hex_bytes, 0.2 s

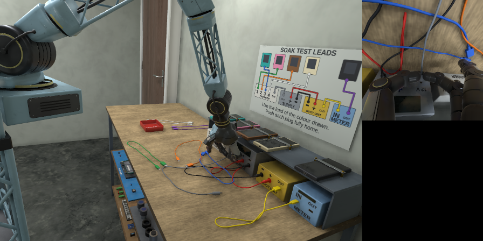R 233 447 886, 28 92 26, -52 -8 85, 3, tips 0 -16 158, 30 95 176, 0 10 161, -30 94 177. Base. Camera 489, 2 32 95, 100 -7 0

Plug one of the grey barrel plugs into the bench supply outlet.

7C97FF81B800800800FFF800800800800800800800800800800800800800800800
